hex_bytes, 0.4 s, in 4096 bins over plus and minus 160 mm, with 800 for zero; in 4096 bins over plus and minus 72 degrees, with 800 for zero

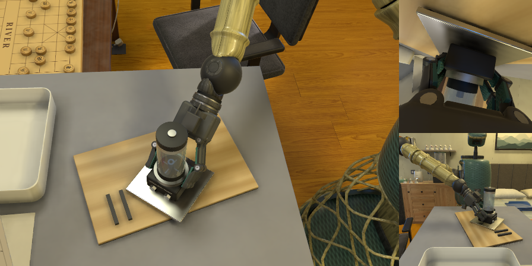R -9 757 434, -42 57 -71, 86 0 -50, 76. Camera 813, 5 81 58, 100 -7 0

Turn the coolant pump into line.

7FF8088096987F86FF75F
